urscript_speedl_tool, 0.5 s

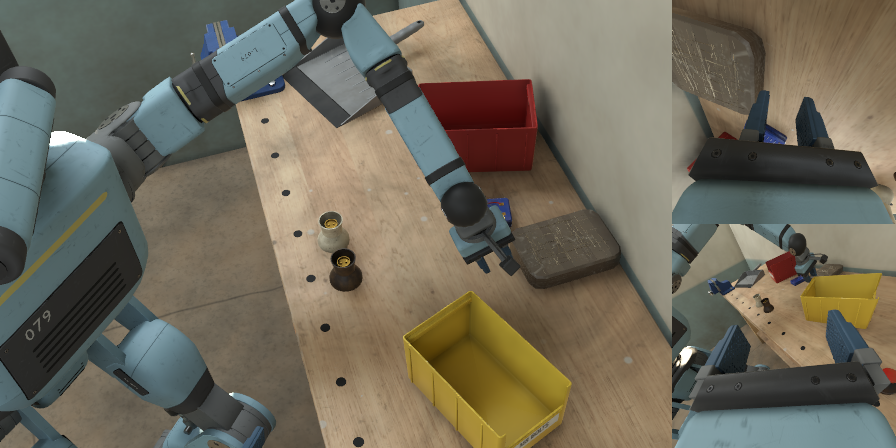R -166 1057 533, 41 7 91, 91 10 -41, 94. L 160 1250 1003, 33 94 9, -91 34 -25, 35. Camera 2202, -8 75 66, 99 10 0

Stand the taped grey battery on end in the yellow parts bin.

speedl(in_tool([0.000, 0.000, 0.000, 0.00, 0.00, 0.00]), a=5) # right
rq_move(0) # right
speedl(in_tool([-0.023, -0.012, 0.089, 0.00, 0.00, 0.00]), a=5) # left
rq_move(160) # left
